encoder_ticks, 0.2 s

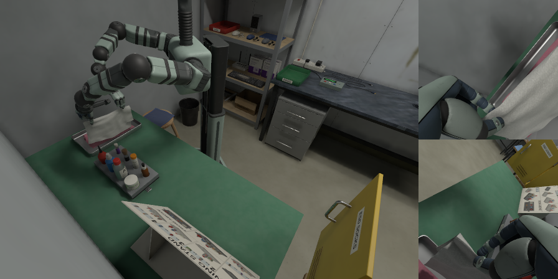R joints 107 20 71 94 43 -38 -120, 423 19 169, 0 0 -100, -48 88 0, 0, tips 12 32 103, 14 43 104, 5 38 52, -9 36 47. L joints 121 25 37 88 10 -23 -73, 573 99 166, 0 0 -100, -48 88 0, 0, tips 13 -31 103, 14 -43 104, 5 -38 53, -8 -36 47. Torso joints 745. Base. Camera 356 1017 801, -30 -67 -68, -93 37 4
3262,2272,2854,3113,2540,1613,678,0,12,32,103,14,43,104,5,38,52,-9,36,47,3421,2329,2465,3045,2166,1782,1220,0,13,-31,103,14,-43,104,5,-38,53,-8,-36,47,745,0,0,2048

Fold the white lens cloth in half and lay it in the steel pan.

3253,2281,2836,3106,2532,1614,657,0,14,41,100,15,37,102,5,37,53,-9,36,47,3394,2308,2470,3020,2157,1790,1224,0,14,-39,101,16,-36,101,5,-37,53,-8,-35,48,745,0,0,2048
